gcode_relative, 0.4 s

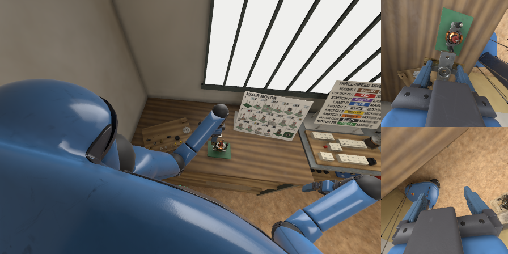R 452 -441 202, 0 0 -100, 0 -100 0, 94. L 511 116 184, 0 0 -100, -89 -46 -1, 59. Base. Head 30 58. Camera 90 34 922, 46 27 -85, 50 -87 0

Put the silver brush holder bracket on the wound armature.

T2 G91 G1 X8.1 Y-52.3 Z-9.6 A-0.3 B0.3 C-3.2 S49.5
